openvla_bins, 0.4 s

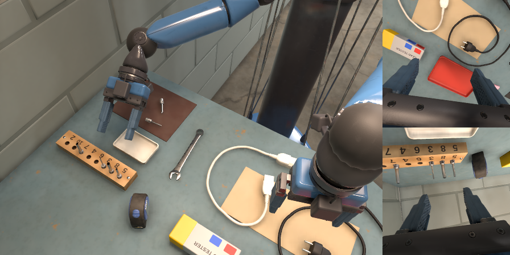R -180 9 759, -27 96 -7, 95 26 -17, 60. L 193 139 537, -1 58 82, 97 19 -12, 94. Base. Camera 745, 1 -58 -82

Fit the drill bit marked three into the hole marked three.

done
